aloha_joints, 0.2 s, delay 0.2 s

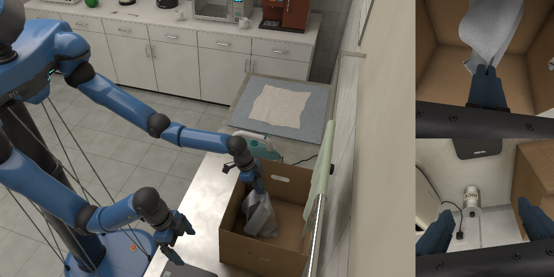R joints -3 37 98 0 -111 0, 667 -180 343, 41 3 -91, -6 100 1, 94. L joints -4 59 40 0 -71 0, 828 164 268, 45 -3 -89, 7 100 0, 2. Torso joints 831. Camera 936 -601 1256, -28 67 -68, 94 35 -4
[-0.070, 1.024, 0.693, -0.002, -1.247, 0.004, 0.02, -0.059, 0.645, 1.717, 0.006, -1.943, 0.005, 1.00, 0.831]

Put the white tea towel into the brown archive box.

[-0.070, 1.045, 0.579, -0.003, -1.202, 0.001, 0.39, -0.059, 0.645, 1.718, 0.006, -1.944, 0.005, 1.00, 0.831]
